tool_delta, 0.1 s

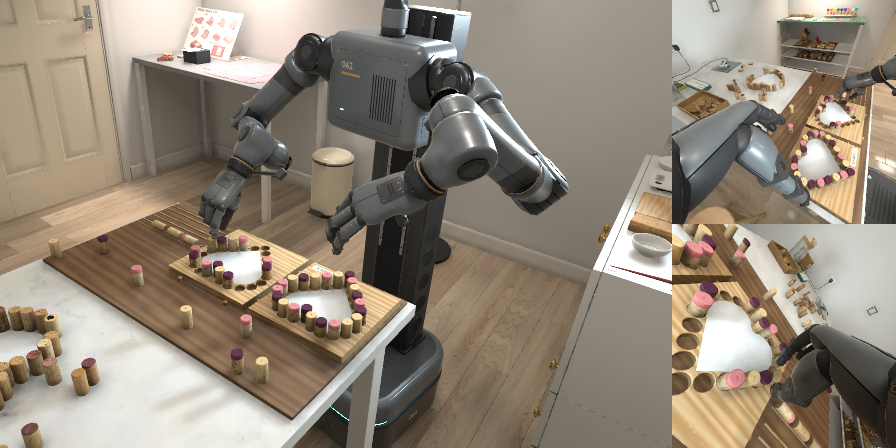R -242 590 1051, -26 97 3, -41 -8 -91, 15, tips 17 24 124, 25 68 125, 6 43 69, -13 42 61. L 77 394 737, -2 86 50, 97 -10 22, 96, tips 17 13 122, 29 -106 123, 6 -107 125, -18 -107 121. Base. Camera 675, 3 47 88, 100 -6 0

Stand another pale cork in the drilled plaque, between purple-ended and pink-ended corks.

R468519498501501503506t500496500i500503500m500501504r500499505 L500500500 B500500500
